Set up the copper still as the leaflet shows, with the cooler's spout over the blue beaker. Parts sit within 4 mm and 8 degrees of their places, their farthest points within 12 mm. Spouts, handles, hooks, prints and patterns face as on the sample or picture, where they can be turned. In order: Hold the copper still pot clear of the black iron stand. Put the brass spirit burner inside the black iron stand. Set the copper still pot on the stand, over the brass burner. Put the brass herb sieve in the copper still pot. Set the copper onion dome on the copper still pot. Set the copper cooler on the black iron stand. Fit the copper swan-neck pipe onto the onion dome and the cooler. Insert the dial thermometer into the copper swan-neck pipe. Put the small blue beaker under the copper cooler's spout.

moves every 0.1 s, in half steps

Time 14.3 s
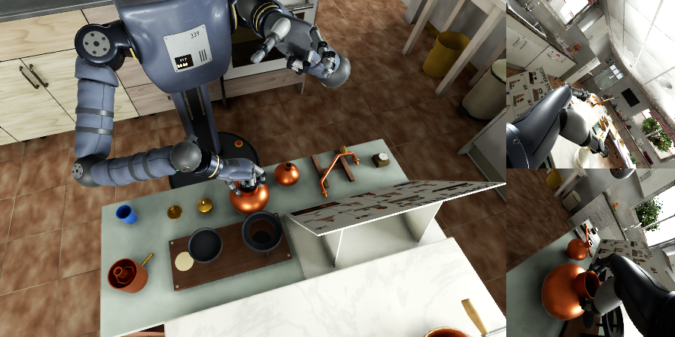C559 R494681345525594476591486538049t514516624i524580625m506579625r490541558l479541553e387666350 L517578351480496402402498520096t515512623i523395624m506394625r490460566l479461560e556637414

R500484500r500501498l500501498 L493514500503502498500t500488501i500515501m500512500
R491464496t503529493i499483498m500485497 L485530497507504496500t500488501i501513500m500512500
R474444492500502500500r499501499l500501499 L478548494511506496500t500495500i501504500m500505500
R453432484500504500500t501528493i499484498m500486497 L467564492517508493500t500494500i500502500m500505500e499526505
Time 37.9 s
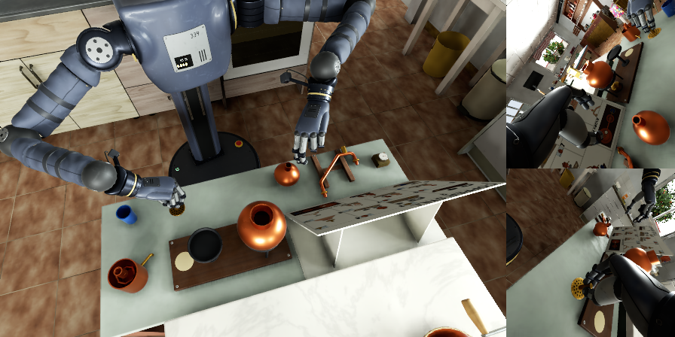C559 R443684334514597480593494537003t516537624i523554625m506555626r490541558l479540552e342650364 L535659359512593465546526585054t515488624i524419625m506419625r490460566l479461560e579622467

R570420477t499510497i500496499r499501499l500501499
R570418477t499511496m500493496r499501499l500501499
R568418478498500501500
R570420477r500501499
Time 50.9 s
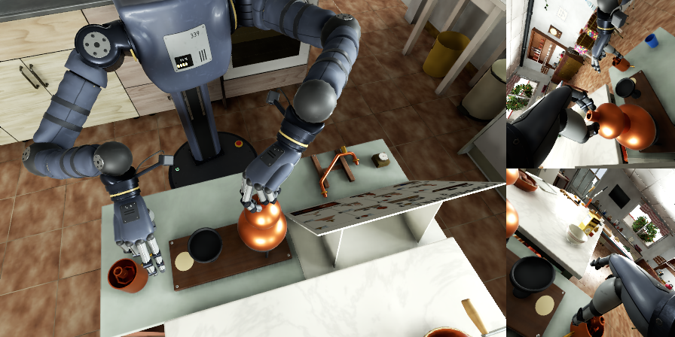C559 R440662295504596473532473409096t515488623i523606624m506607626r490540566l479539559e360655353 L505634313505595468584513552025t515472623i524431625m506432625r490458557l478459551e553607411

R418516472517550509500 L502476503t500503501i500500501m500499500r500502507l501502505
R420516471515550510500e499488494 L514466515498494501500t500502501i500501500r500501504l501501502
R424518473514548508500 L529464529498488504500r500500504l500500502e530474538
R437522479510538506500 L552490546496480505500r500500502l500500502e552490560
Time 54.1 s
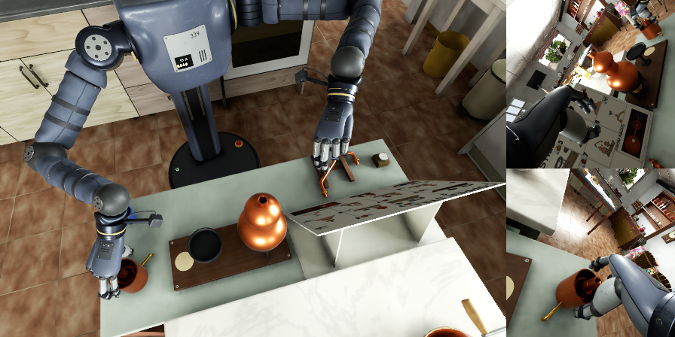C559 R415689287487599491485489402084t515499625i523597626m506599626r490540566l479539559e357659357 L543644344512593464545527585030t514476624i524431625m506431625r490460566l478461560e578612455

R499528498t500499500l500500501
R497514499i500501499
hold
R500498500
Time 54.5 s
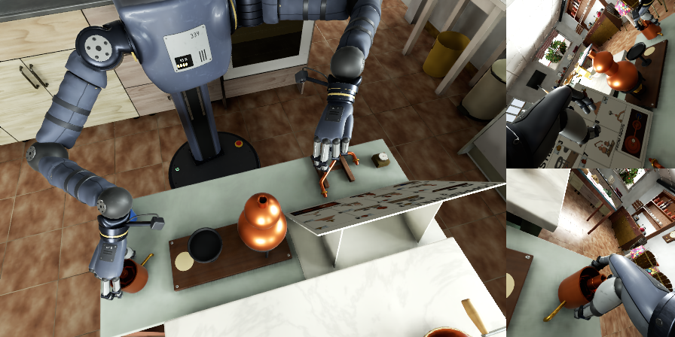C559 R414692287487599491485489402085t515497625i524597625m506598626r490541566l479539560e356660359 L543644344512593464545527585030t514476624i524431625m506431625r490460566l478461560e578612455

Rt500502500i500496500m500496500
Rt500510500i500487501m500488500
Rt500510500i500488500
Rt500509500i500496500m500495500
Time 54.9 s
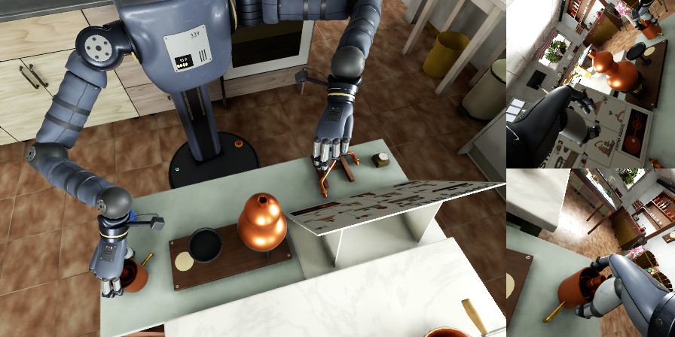C559 R414691287487599491485489402072t515501625i524588625m506589626r490541566l479539560e357660358 L543644344512593464545527585030t514476624i524431625m506431625r490460566l478461560e578612455

Rt500505500l500500499
Rt501520500i499493500m500492499r500500498l501500498
Rt501533497i499484500m500484497r500500497l501500497
Rt502537496i499482500m500482497r500500497
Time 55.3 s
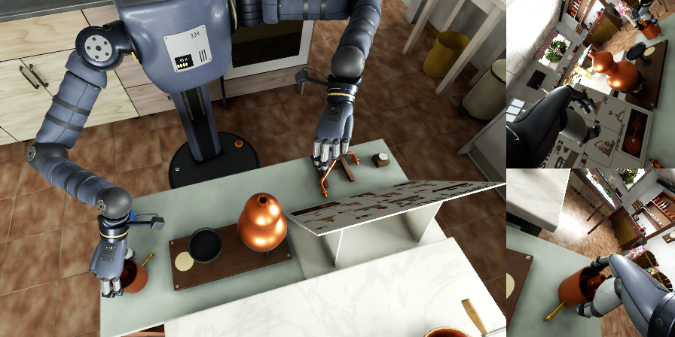C559 R414691287487599491485489402070t515504625i524589625m506589625r490540563l479539558e357660358 L543644344512593464545527585030t514476624i524431625m506431625r490460566l478461560e578612455

Rt502537495i499480499m500480497r500500497l501500497
Rr500500497
Rl501500498
Rt502538494r500500497l500500498
hold
R500498500r500501497l500500498
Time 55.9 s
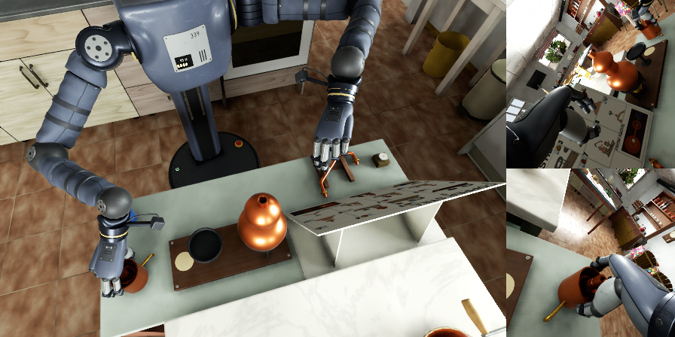C559 R414691287487599491485489402069t515504625i524588626m506588625r490540559l479539554e357660358 L543644344512593464545527585030t514476624i524431625m506431625r490460566l478461560e578612455

R500490500
R503476501500496500500
R509460504500486500500r499501499l500501499
R518448508500474500500
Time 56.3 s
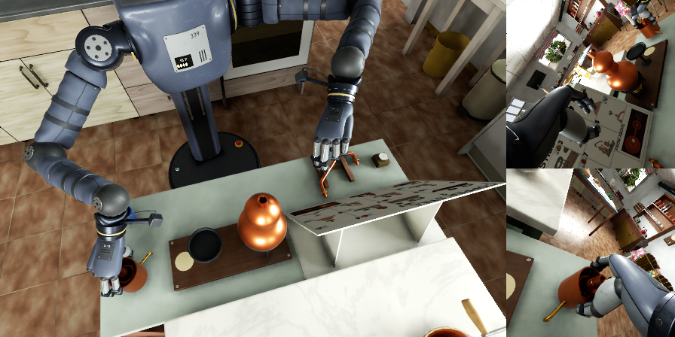C559 R415687287488599490490489401069t515504625i524588626m507588625r490541557l479539552e356659358 L543644343512593464545527585030t514476624i524431625m506431625r490460566l478461560e578612455

R530446512500460500500e481470495
R538450513499448498500t503538494r500501499l500501499
R543454514500444500500
R543454514500444500500
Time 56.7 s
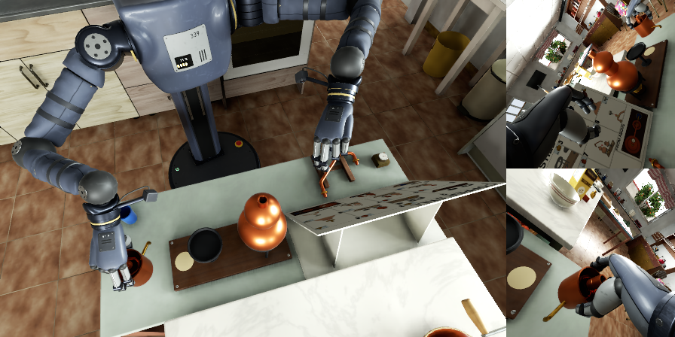C559 R423676289492599487525489404069t516504625i524588626m507588625r490542556l478541551e353653357 L543644344513593464545527585030t514476624i524431625m506431625r490460566l478461560e578612455

R543454514502442499500
R540454513502442499500
R540458513499444498500
R543460514499444498500
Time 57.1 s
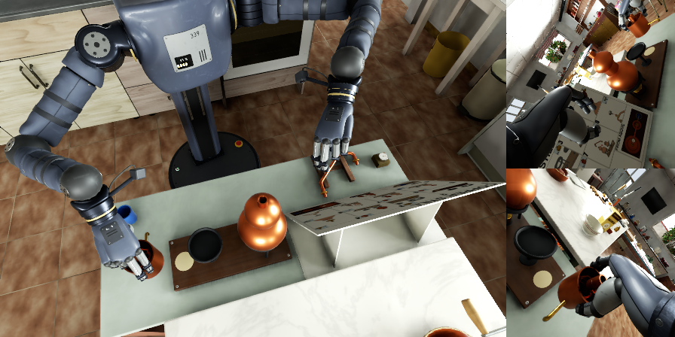C559 R433667292498599485563489423069t516504625i524588626m507588625r490542556l478541551e352649355 L543644344512593464545527585030t514476624i524431625m506431625r490460566l478461560e578612455

R543464514502444499500
R542468512502442499500
R542474512500442500500
R540478513500444500500
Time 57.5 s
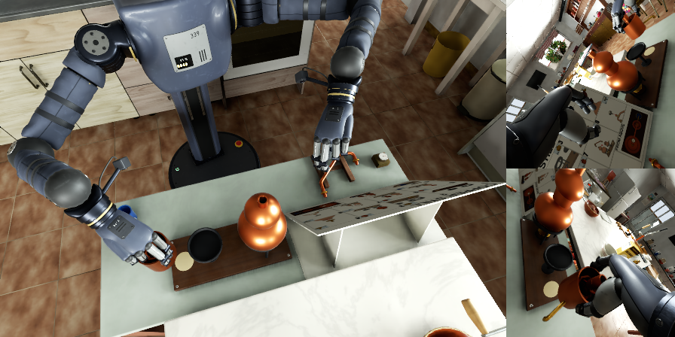C559 R442660295505599486590490457069t516504625i524588626m507588625r490542556l478541551e358647351 L543644343513593464545527585030t514476624i524431625m506431625r490460566l478461560e578612455

R540482513500444500500
R542484512499442498500
R542486512499442498500
R542488512500444500500
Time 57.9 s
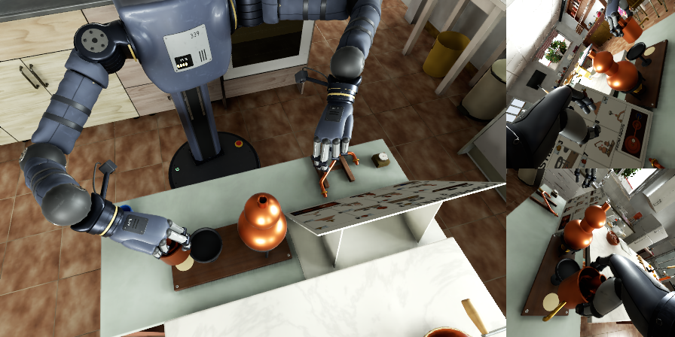C559 R451657297510599489599489493069t516504625i524588626m507588625r490542556l478541551e369647345 L543644344513593464545527585030t514476624i524431625m506431625r490460566l478461560e578612455

R542490512500444500500
R542492512500444500500
R544492511500444500500
R542494512498446501500
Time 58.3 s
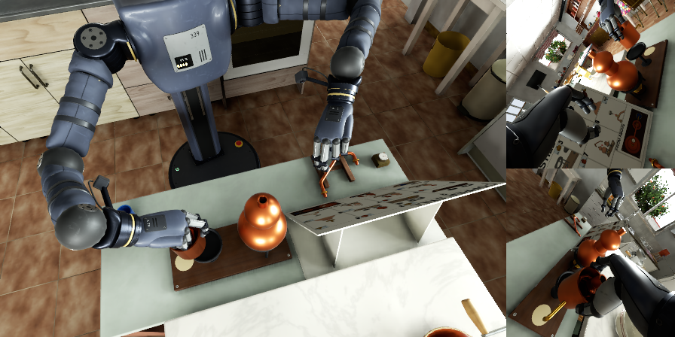C559 R461655300514599495591489540069t516504625i524588626m507588625r490542556l478541551e384643340 L543644343513593464545527585030t514476624i524431625m506431625r490460566l478461560e578612455

R537502511498452501500
R528514509500462500500
R515520505500480500500
R504522502
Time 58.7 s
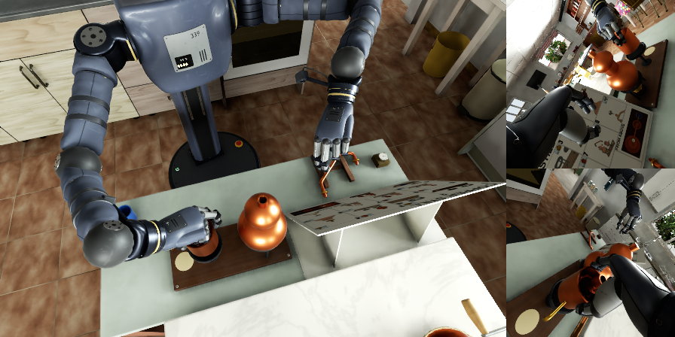C559 R468657302515599499577489563069t516504625i524588626m507588625r490542556l478541551e396641339 L543644344512593464545527585030t514476624i524431625m506431625r490460566l478461560e578612455

R498514501
R498504501500500500500
hold
hold
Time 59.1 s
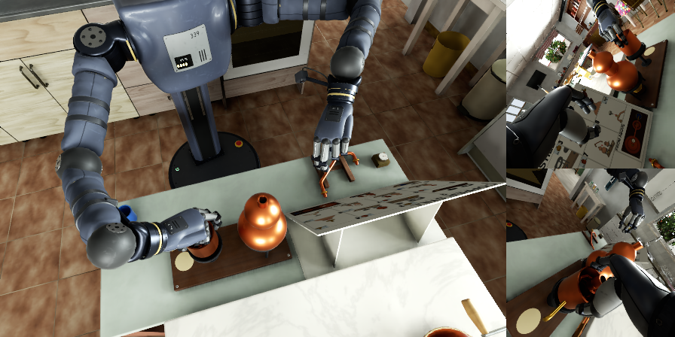C559 R468659303515599499577489563069t516504625i524588626m507588625r490542556l478541551e396642339 L543644343512593464545527585030t514476624i524431625m506431625r490460566l478461560e578612455

R500504500500498500500
R500510500
R500516500502498499500
R500518500
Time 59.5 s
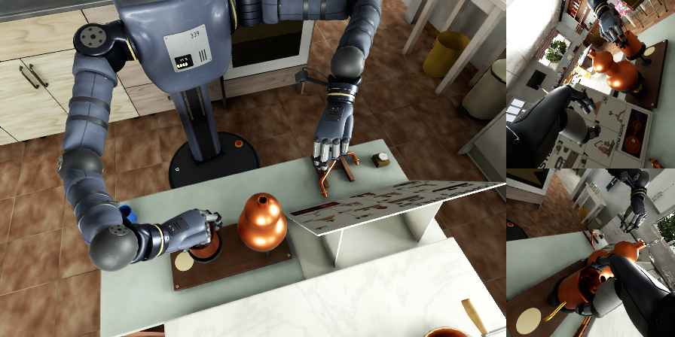C559 R468661302515599499576489564069t516504625i524588626m507588625r490542556l478541551e396642339 L543644344512593464545527585030t514476624i524431625m506431625r490460566l478461560e578612455

R500516500
R500512500
R500506500
hold
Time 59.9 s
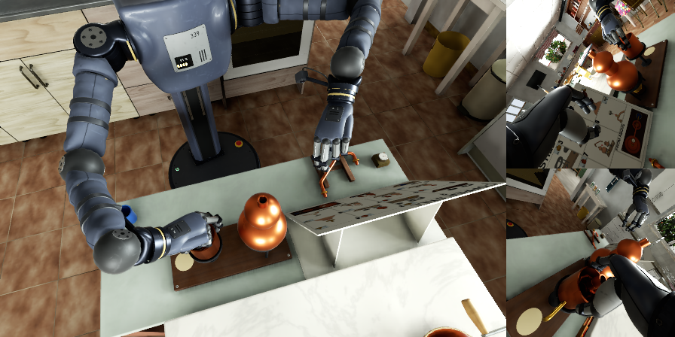C559 R468664302515599499576489564069t516504625i524588626m507588625r490542556l478541551e396644339 L543644344512593464545527585030t514476624i524431625m506431625r490460566l478461560e578612455

hold
Rt501529497i498485499m500486497r500501500l500501500 L509502504500498500500
Rt500510500i499495500m500495499r500501500 L520506511500494500500
Rt500499500i500501500m500501500r500499500l500499500 L540512521500490500500e505500532
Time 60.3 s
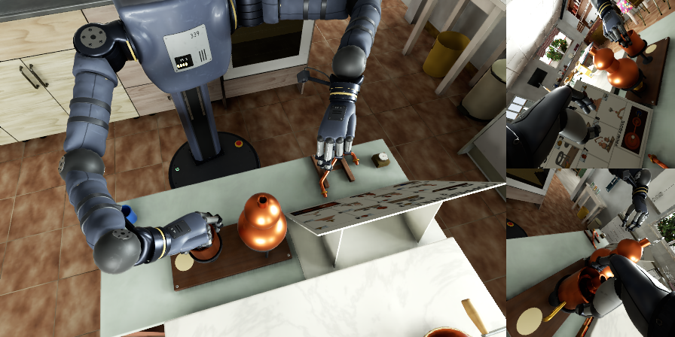C559 R468664302515599499576489564071t516503624i524589625m506589625r490543556l478542551e396644339 L546645345513593465542527586030t514476624i524431625m506431625r490460566l478461560e578613456

Rt500498500i500502500m500502500r500499500l500499500 L559518530500486500500
Rt500497500i500503500m500503500 L576522539500482500500
Rt500497500i500504500m500504500 L585528545503480501500
R500490500t500494500i500507500m500508500r500500503l500500503 L589528545500478500500
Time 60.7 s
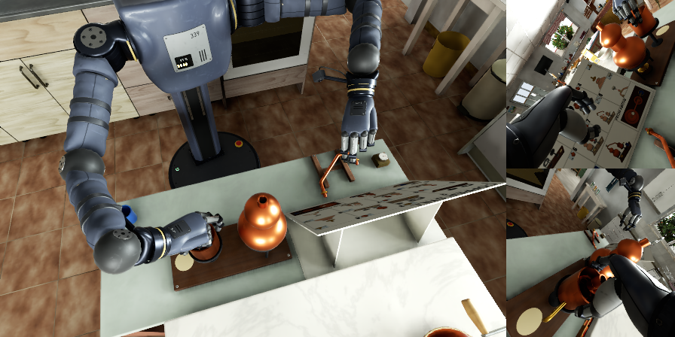C559 R468664302515599499576489564078t516499624i524592625m507592625r490542556l478541551e396644339 L561649353517593467532526591030t514476624i524431625m506431625r490460566l478461560e579615468

R498474501t500496500r500499503l501499503 L589528545500478500500
R498450501r500499507l501499506 L589528545500478500500
R498434504498502501500t499505500i500496500m500495500r500499508l501499506 L589526545500478500500e495504547
R503442517496510505500t499512500i500488500m500488500 L580524541502482499500
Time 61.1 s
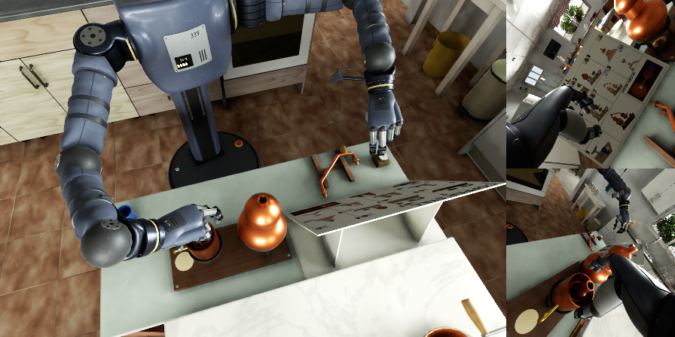C559 R468653303515599498577490563082t515498625i524595626m507595625r490540565l478539558e397639338 L583656363523593470514527595030t514476624i524431625m506431625r490460566l478461560e579618479

R509462534493522509500t499512500i500488500m500488500 L564518534502484499500
R514496547493530511500t500511500i500489500m500488500e463512504 L545514525500488500500
R515524554491532512500t500511500i500488500m500488500e458524508 L527508514499492498500
R516536555491534512500t500510500i500488500m500488500 L512504505
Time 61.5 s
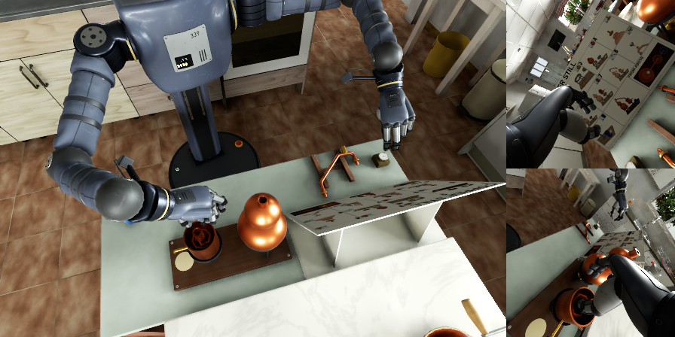C559 R470654313504599490589501545050t515513625i524578626m506579625r490540566l478539559e390641339 L592659368525593472507527596030t514476624i524431625m506431625r490460566l478461560e578619484

R518538554491534512500t500510500i500488500m500488500
R520538553491534512500t500509500i500494500m500493500
R521538555489534513500t500510500i500494500m500495500
R519538556489534513500t500502499i499496499m500497499
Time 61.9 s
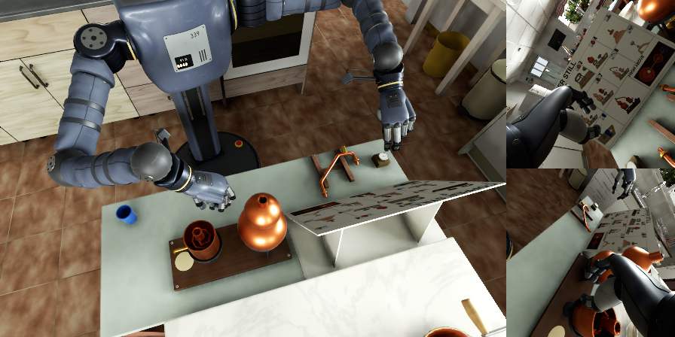C559 R474662325491598482597513520029t515525625i524569626m506569625r490540566l479539559e387646341 L592659368526593473507526596030t514476624i524431625m506431625r490460566l478461560e578619484

R522536557491534512500t501512497i499490498m500491498r500500498l500500498
R527538558493536511500t500503499i500498499m500498499r500500499l501500500
R531540561492536510500t501514497i499495499m500495498r500500498l501500499
R540540564491536505500t500497501i500504501m500503501r500500501l500500501
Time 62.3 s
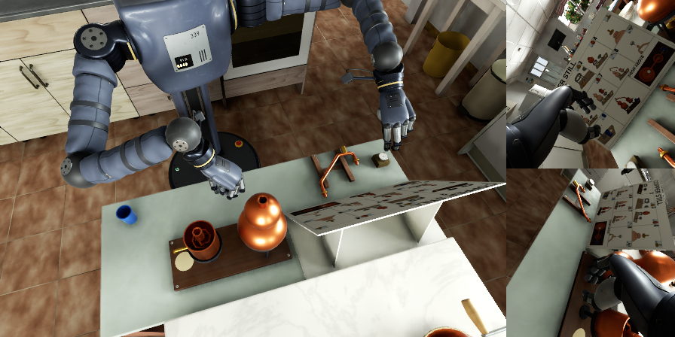C559 R480670338478595480598521493014t515534622i523563624m506563623r490540565l479539558e393649341 L592659368526593473507526596030t514476624i524431625m506431625r490460566l478461560e578619484

R550540568491536501500t500502500i500499500m500498500r499500500
R560538569491534493500t499493502i501503501m500503502r500500501l500500501
R567534567492532486500 L501500502
R575530565493526481500t500496501i500502501
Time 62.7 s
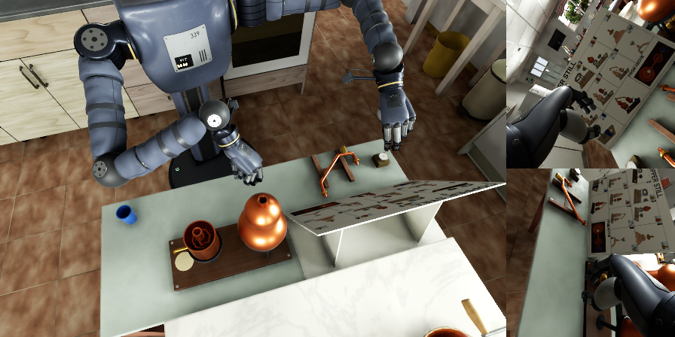C559 R494678352479596480594513468022t515528624i524565625m507566625r490540566l479539559e408656345 L592659368526593473507526596030t514476624i524431625m506431625r490460566l478461560e578619484

R581524559494520474500
R584518552495514468500
R586514547495508464500
R585512545494506462500
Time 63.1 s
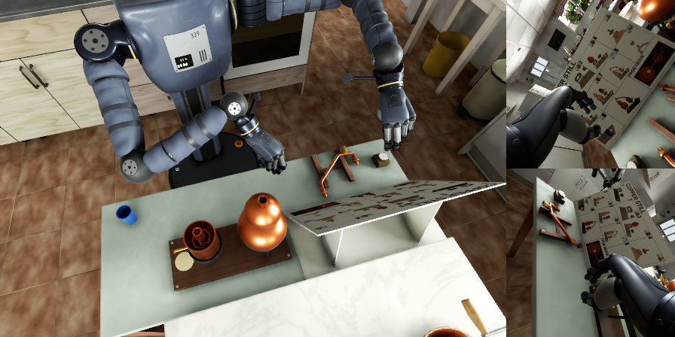C559 R513682363501597477591489459024t515528624i524566626m507566625r490540566l479539559e420663352 L592659368526593473507526596030t514476624i524431625m506431625r490460566l478461560e578619484

R585512545494506462500
R586512544495506461500e538530540
R588512543495504461500
R585512542494504462500e539526547
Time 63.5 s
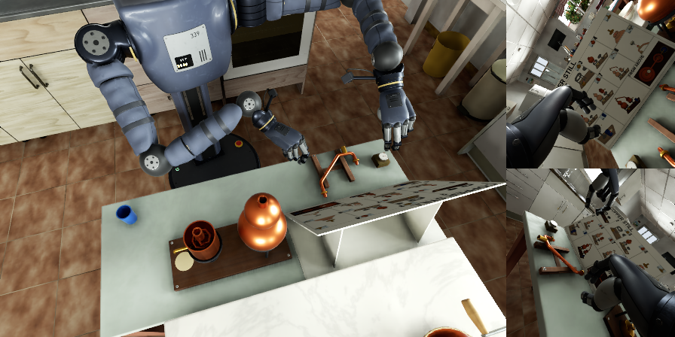C559 R531684372524593473583466456024t515528624i524566626m507566625r490540566l479539559e429670361 L592659368526593473507526596030t514476624i524431625m506431625r490460566l478461560e578619484

R586514544494506462500e545506534
R586514544494506462500e554486524
R584514541495506464500e552494537
R577518531495504468500e543510549
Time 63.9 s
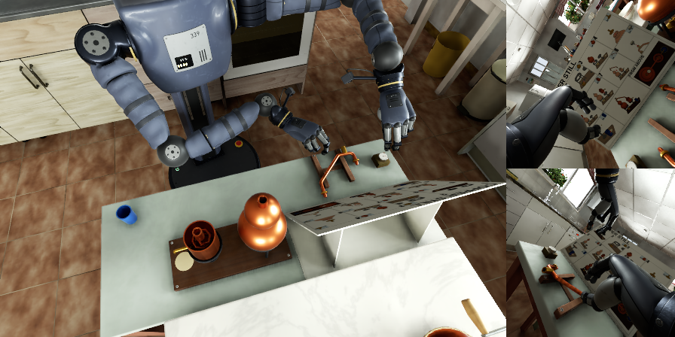C559 R551687381547582468569443455024t515528624i524566626m507566625r490540566l479539559e440670369 L592659368526593473507526596030t514476624i524431625m506431625r490460566l478461560e578619484

R563524523496502474500e533514548
R539526507498502485500
R519522496
R506514494
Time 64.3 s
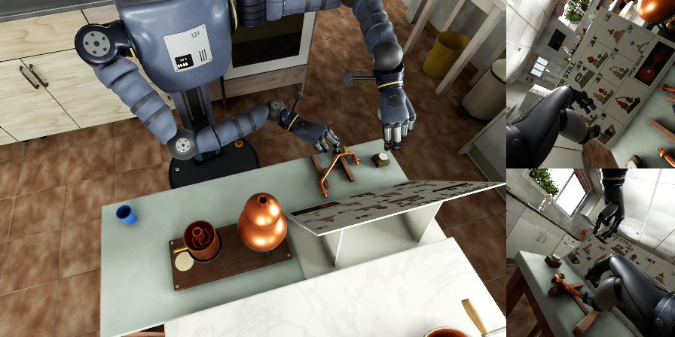C559 R561692384556575466560434455024t515528624i524566626m507566625r490540566l479539559e445672377 L592659368526593473507527596030t514476624i524431625m506431625r490460566l478461560e578619484

hold
hold
hold
R500504496502500503500
R502508492505498504500
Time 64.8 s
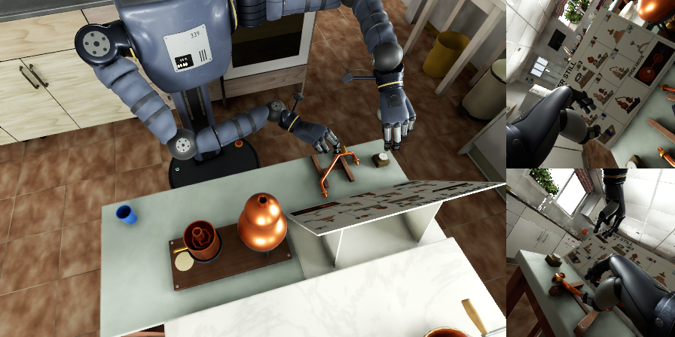C559 R561692383555576466561435454024t515528624i524566626m507566625r490540566l479539559e445672377 L592659368526593472507527596030t514476624i524431625m506431625r490460566l478461560e578619484

R507516484509496507500
R511526480511496510500
R515532482507496508500
R517534490
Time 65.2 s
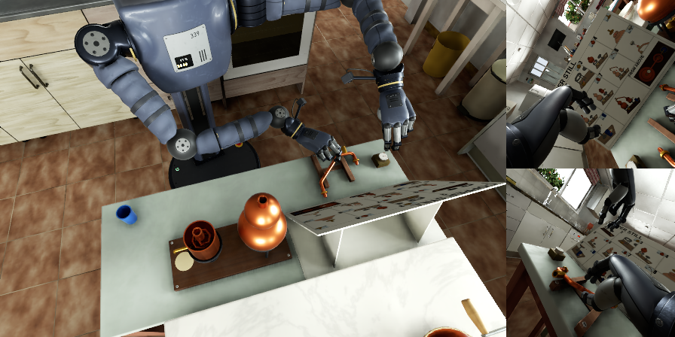C559 R563698380552581472566442453024t515528624i524566626m507566625r490540566l479539559e446671376 L592659368526593473507526596030t514476624i524431625m506431625r490460566l478461560e578619484

R513528495
R508518498
R503508498
hold
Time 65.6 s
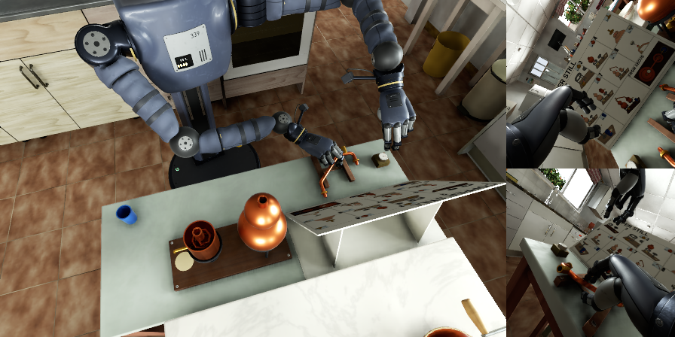C559 R566702379552581473566442453024t515528624i524566626m507566625r490540566l479539559e447672379 L592659368526593473507527596030t514476624i524431625m506431625r490460566l478461560e578619484

hold
Rt500504500i500495500m500495500
Rt500505500i500494500
Rt500505500i500494500m500494500
Rt500504500i500494500m500494500
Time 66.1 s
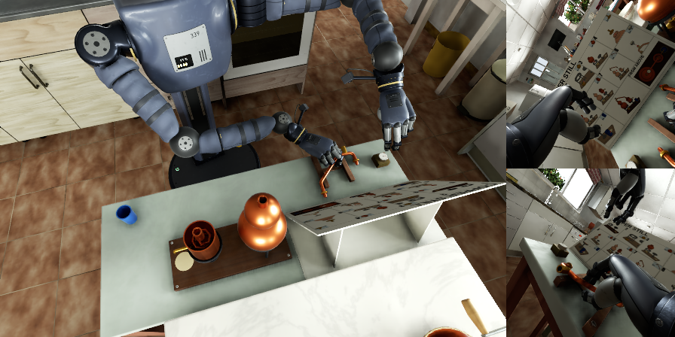C559 R566702379552581473566442453014t515532624i524561626m507561626r490540566l479539559e447672379 L592659368526593473507527596030t514476624i524431625m506431625r490460566l478461560e578619484

Rt500504500i500494500m500494500
Rt500504500i500499499m500494499
Rt499500500
Rt500505498i499495498
